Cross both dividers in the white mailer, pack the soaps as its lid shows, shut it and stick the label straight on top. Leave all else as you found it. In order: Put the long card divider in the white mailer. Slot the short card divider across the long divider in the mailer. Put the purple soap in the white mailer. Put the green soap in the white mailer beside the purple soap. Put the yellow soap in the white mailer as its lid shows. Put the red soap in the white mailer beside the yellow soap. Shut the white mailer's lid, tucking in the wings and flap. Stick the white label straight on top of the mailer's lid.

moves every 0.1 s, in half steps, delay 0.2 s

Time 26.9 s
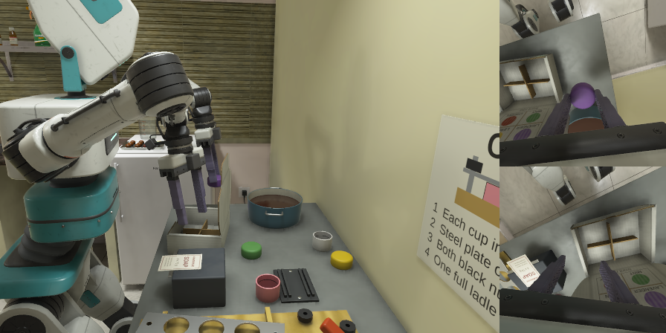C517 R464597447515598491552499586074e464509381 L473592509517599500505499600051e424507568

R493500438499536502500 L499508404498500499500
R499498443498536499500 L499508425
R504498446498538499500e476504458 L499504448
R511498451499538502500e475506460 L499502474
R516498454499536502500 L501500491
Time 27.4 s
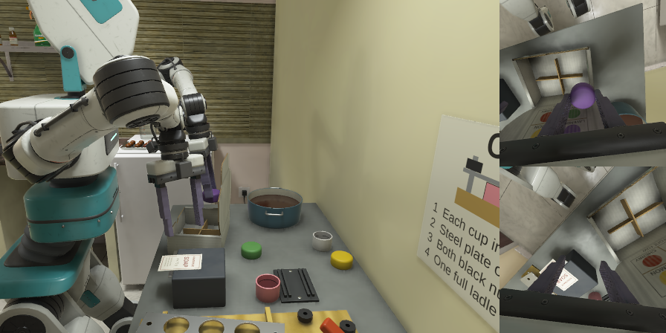C517 R463597431511598487578499562074e458511366 L473594484517599500505499600051e435506550

R523498458498536499500
R529498464498536499500
R536498468500538500500
R542498469500538500500
R549498473498536499500
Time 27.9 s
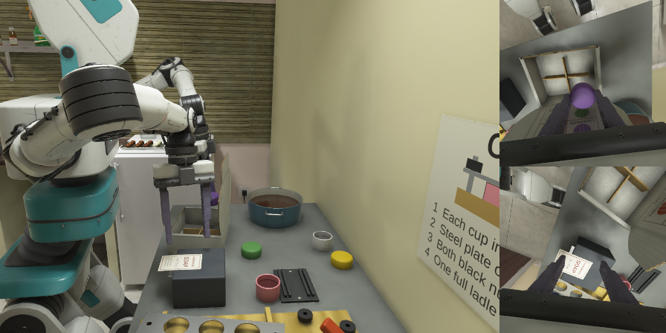C517 R469596419505599484595500531074e453515357 L473594482517598499505500600051e435506550

R552496480498536499500
R553496485498536499500e507496509
R553496490499536497500e510492515
R550496498501536498500e514494520
R548498505501536498500
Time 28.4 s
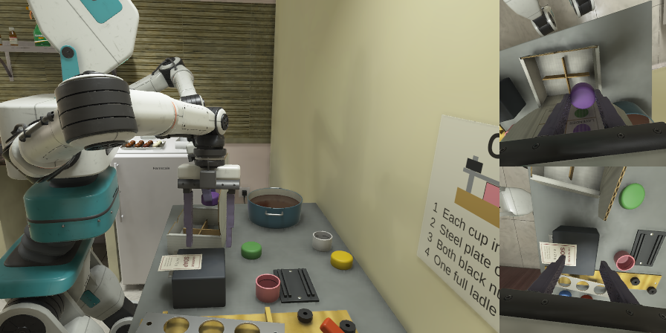C517 R483595413499598482600500495074e454515358 L473594482517598499505500600051e435506550

R547498512498536499500
R544498517498536499500
R538498525501536498500
R537498532501536498500
R535498539501538498500
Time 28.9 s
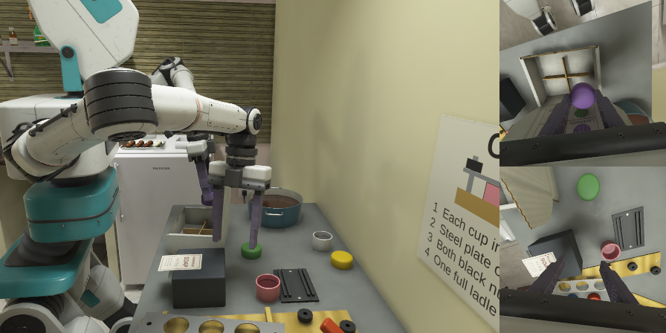C517 R496595415493598483592500460074e460515366 L473594482517598499505500600051e435506550

R533500546501538498500
R530500551501536498500
R527500556500536500500
R526500558498536499500e520496561
R526500558499536497500
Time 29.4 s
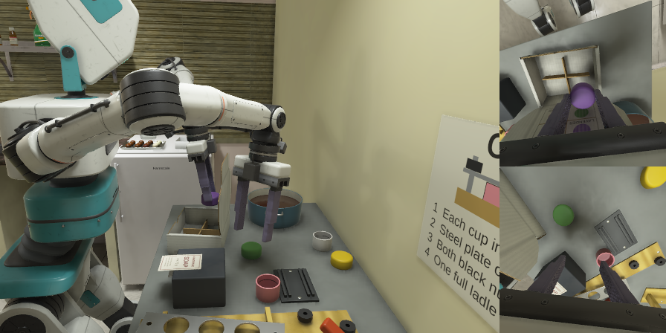C517 R505594428488598488572500430074e467515381 L473594482517598499505500600051e435506550

R527498556501536498500
R527498556501536498500
R529500557501536498500
R529500557501536498500
R525500552501532498500
